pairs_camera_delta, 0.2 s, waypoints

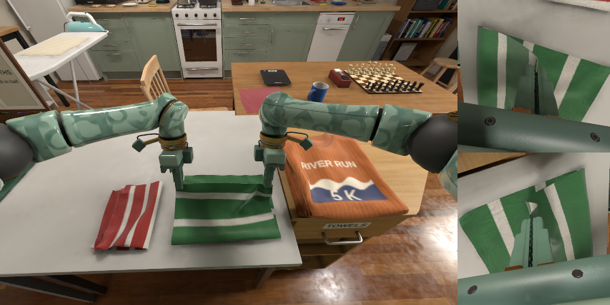R 114 87 541, -1 90 44, -1 44 -90, 1. L -142 91 536, 0 89 45, 1 -45 89, 2. Base. Head 0 46. Camera 1295, 0 -70 -72

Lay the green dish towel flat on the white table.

R: position x=-1 y=-4 z=+23 rotation rx=+0.0 ry=-0.1 rz=+0.1 grip=-1 | L: position x=-2 y=-4 z=+21 rotation rx=-1.5 ry=+0.0 rz=+0.0 grip=-2 | base forward=+0 left=+1 turn_left=+0.0
